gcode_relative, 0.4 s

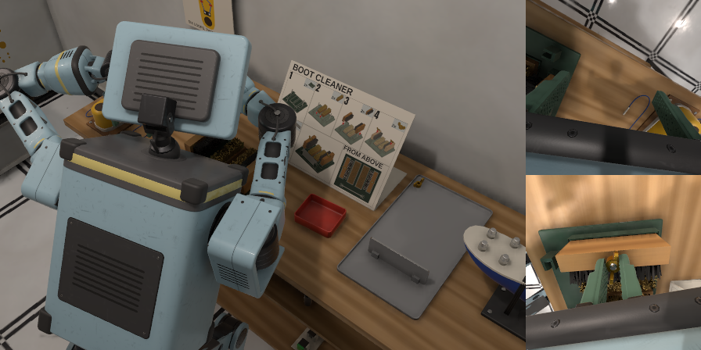R 504 132 879, 0 2 -100, 99 -13 0, 17. L 358 281 947, -1 0 -100, 0 100 0, 110. Base. Camera -525 -587 1955, 62 31 -72, 43 -90 -3

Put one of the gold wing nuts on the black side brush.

T1 G91 G1 X0.1 Y-0.7 Z-0.6 A0.0 B0.6 C-36.6 S0.0
